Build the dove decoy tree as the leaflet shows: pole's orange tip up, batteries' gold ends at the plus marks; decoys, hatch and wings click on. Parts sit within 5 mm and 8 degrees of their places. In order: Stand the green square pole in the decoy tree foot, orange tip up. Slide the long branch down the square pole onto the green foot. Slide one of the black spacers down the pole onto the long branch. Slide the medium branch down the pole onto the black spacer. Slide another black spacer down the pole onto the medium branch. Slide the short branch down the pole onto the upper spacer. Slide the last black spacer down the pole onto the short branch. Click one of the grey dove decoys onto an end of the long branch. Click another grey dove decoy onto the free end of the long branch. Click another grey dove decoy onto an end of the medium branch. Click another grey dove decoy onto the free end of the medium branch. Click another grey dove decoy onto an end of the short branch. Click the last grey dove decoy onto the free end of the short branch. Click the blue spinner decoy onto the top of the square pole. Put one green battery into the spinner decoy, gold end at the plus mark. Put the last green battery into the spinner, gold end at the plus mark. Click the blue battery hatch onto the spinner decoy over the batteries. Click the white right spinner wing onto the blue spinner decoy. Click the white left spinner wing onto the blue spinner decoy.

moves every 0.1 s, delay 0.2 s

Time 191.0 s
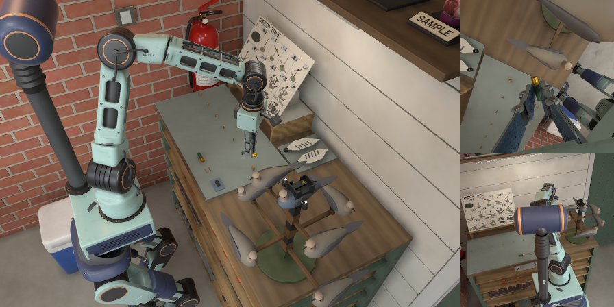C546 R523710452500600500468500405012e438623453

R524469465499484500500
R523468463500484499500
R523469462500484499500
R522469460500483500500
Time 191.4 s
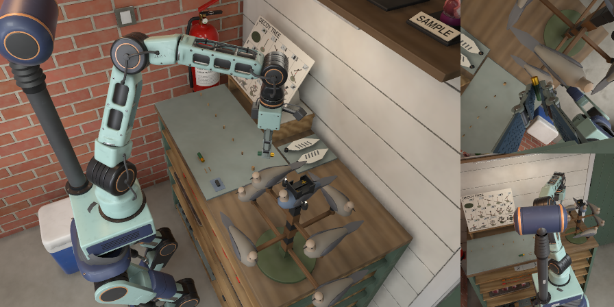C546 R534695436500600499491499400012e448624449

R521470459500483500500
R519473458500483500500
R516475458500482500500
R514480460500481499500
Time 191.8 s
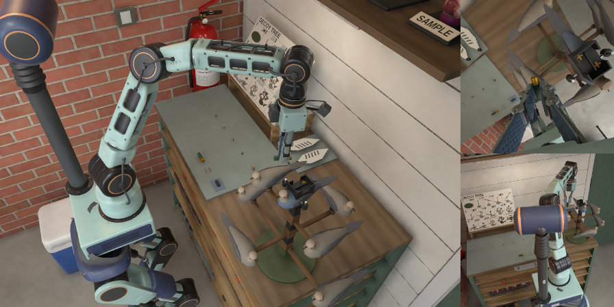C546 R543682419500600499516499401012e462629441

R511487465500482499500
R507494477500485500500
R504502487500489500500
R502503495499494499500
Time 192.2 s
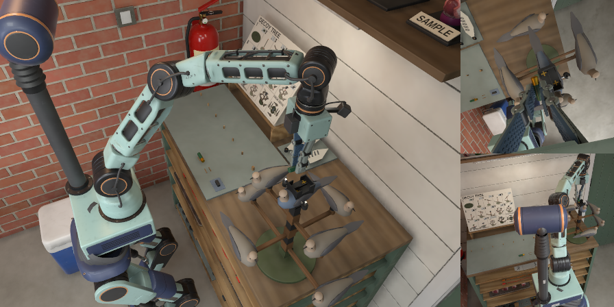C546 R549674401500600500544500410012e471633431

hold
hold
R500500500
R500501500
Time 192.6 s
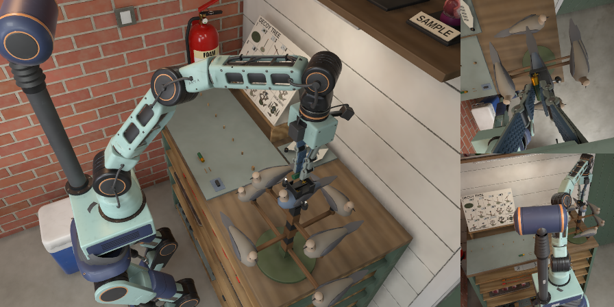C546 R549675400500600499549499413012e471633431

R500508500e499500505
R500515500501500499500e496498507
R500514500
R499509499
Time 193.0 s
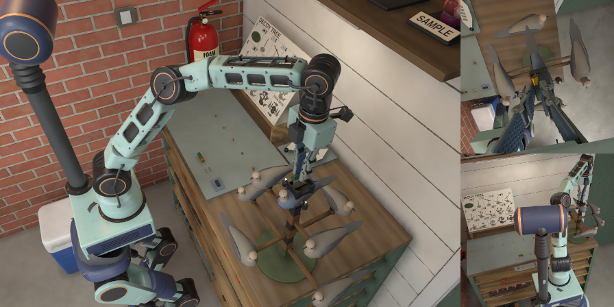C546 R549678400501600500549500413012e470633432

R500505500
R500502500500500500510
R500500500500500500505
hold
